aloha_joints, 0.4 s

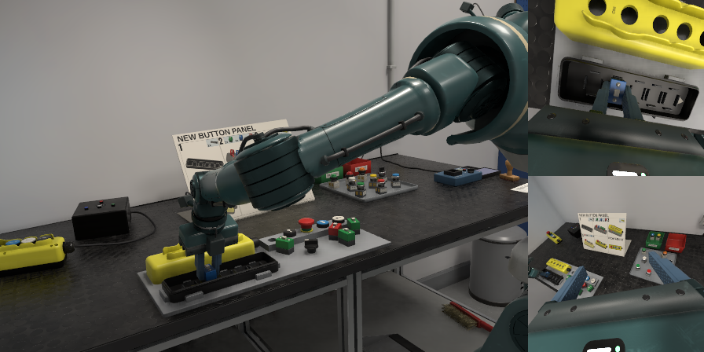R joints 23 72 13 137 -102 70 26, 428 -274 434, 82 35 -44, 39 -92 -1, 110. L joints 39 69 -56 89 -109 57 8, 481 441 41, 30 -5 -95, -16 -99 0, 23. Torso joints 439. Base. Camera -307 857 459, 78 -57 -24, -60 -79 -7
[0.682, 1.211, -0.985, 1.546, -1.896, 0.998, 0.147, 0.21, 0.408, 1.265, 0.234, 2.384, -1.781, 1.220, 0.459, 1.00, 0.439, 0.000, 0.000, 0.000]

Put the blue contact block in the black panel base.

[0.692, 1.216, -0.979, 1.556, -1.889, 1.018, 0.148, 0.11, 0.407, 1.264, 0.236, 2.384, -1.780, 1.221, 0.458, 1.00, 0.439, 0.000, 0.000, 0.000]
